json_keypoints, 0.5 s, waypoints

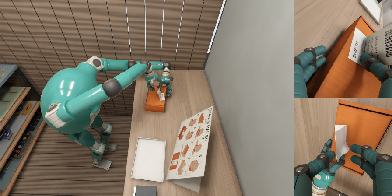R 540 203 175, 33 11 -94, -89 -28 -35, 28, tips 0 -23 146, 12 22 147, -12 22 147. L 598 252 62, 2 -81 -59, -76 -40 51, 64, tips 0 41 145, 12 -39 147, -12 -40 147. Base. Camera 628 -643 1030, -12 65 -75, 98 18 -1
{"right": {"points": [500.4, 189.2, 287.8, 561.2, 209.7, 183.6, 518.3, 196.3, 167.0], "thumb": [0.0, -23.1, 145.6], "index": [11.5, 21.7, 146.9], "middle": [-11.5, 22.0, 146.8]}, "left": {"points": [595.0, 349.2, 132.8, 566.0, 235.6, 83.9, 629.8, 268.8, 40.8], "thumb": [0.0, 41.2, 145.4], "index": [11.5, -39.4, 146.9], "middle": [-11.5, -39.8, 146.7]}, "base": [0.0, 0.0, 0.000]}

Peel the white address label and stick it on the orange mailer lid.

{"right": {"points": [539.0, 202.1, 290.2, 587.0, 216.8, 178.6, 541.9, 203.7, 167.8], "thumb": [0.0, -23.4, 145.6], "index": [11.5, 22.1, 146.9], "middle": [-11.5, 22.2, 146.8]}, "left": {"points": [594.8, 349.5, 130.4, 572.0, 239.0, 77.0, 624.4, 266.7, 41.8], "thumb": [0.0, 36.6, 145.3], "index": [11.5, -39.8, 146.9], "middle": [-11.5, -39.8, 145.7]}, "base": [-0.1, -0.1, 0.000]}
